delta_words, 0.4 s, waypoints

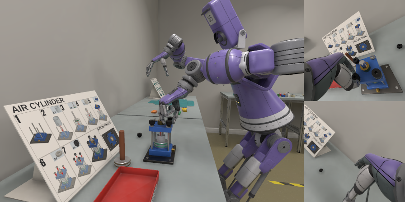R 36 11 1105, 0 100 0, -100 0 2, 96, tips 15 -12 123, 21 106 124, 4 106 125, -13 107 122. L 68 192 700, 1 100 -1, 99 -1 17, 9, tips 15 -30 124, 15 -64 125, 7 -45 63, -10 -43 56. Base. Camera 350, 0 16 99, 100 0 0

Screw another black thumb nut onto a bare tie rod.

R down 1 away 1 tipaway 0 L right 0 tipaway 1 cw 40 close 9t501489497i502511496m500500500r500500500 B500500500
